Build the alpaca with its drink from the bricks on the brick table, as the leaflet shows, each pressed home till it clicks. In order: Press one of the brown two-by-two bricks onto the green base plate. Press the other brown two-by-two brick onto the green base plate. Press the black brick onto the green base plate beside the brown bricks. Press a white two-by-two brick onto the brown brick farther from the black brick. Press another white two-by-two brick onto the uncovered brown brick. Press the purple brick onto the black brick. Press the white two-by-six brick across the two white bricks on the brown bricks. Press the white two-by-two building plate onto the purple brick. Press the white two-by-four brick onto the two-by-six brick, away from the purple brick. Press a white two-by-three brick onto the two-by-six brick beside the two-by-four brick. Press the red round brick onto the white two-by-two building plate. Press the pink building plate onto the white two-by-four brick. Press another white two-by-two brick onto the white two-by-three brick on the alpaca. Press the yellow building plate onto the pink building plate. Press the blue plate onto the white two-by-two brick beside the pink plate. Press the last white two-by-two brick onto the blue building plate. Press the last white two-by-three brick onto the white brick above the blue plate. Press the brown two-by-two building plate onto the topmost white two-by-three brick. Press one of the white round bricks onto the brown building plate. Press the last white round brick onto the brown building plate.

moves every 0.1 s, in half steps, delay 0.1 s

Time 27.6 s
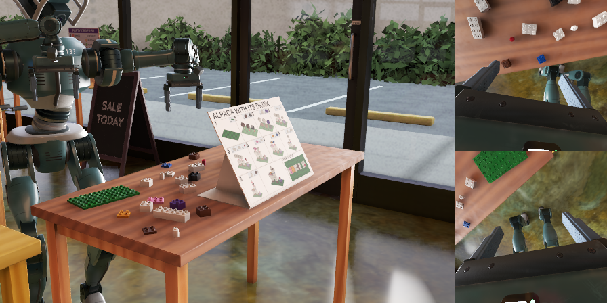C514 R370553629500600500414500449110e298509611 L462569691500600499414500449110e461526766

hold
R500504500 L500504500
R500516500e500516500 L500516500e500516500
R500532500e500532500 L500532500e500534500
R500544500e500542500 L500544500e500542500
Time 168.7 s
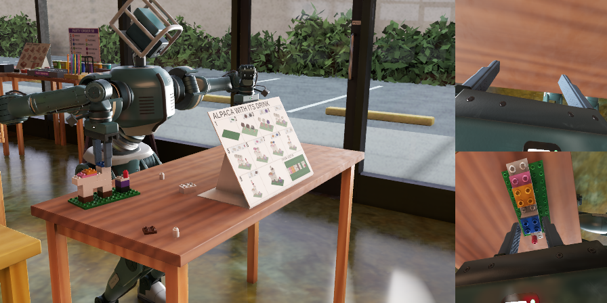C514 R409598606500600501428499569041e338559622 L521597759500600500436500424110e509560831

R504476504
R524468521500498500500
R544468537500496500500
R563476553500496500500e545452475
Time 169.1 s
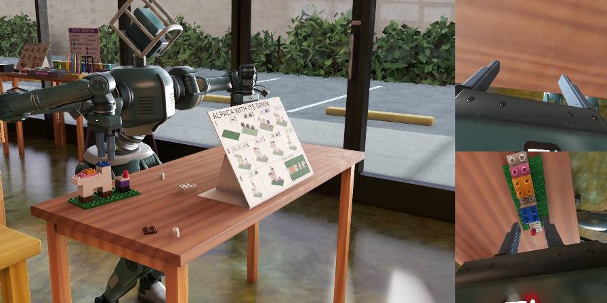C514 R413592609500600501427499569041e340557621 L521597759500600500436500424110e509560831

R575488565500494500507e557442472
R581494569498492500500e570442471
R581502569500492500500e577444474
R583506571502492498500e587444479
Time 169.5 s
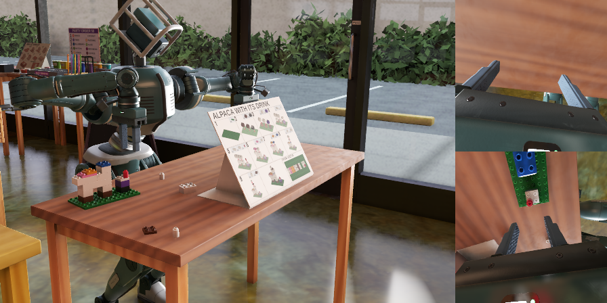C514 R429590623499600500424500565048e353546615 L521597759500600500436500424110e509560831

R581508571500492498500e592450486
R581508569500490498500e600458491
R583510569500490498500e605460497
R583510569500490498500e608464506 L500500500
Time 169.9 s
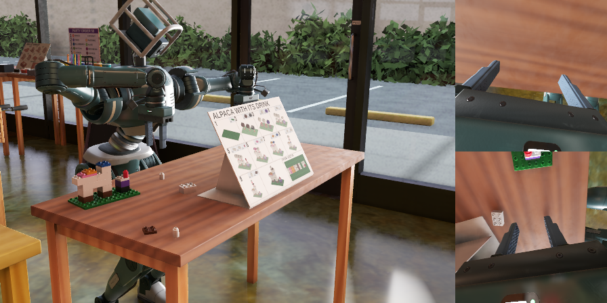C514 R446591638499600500420499560048e374534612 L521597759500600500436500424110e509560831

R583512569500490498500e609474512
R581514569500490498500e609482518
R583514569502490498500e608486526
R581514569502490498500
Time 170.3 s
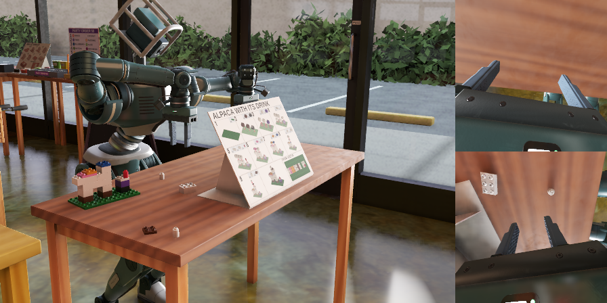C514 R464594654499600500416500553048e398527615 L521597759500600500436500424110e509560831

R581514569500490498500
R581516567500490498500
R581518567500490498500
R579520567500490498500e588510556
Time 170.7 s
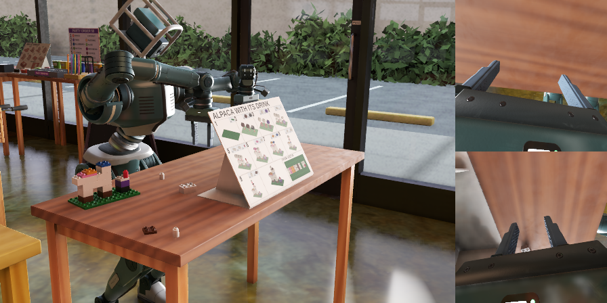C514 R482597670500600500412500547048e421527623 L521597759500600500436500424110e509560831

R579520567500490500500e586512564
R579524567500492500500
R577528565500494498500
R570532560500494498500
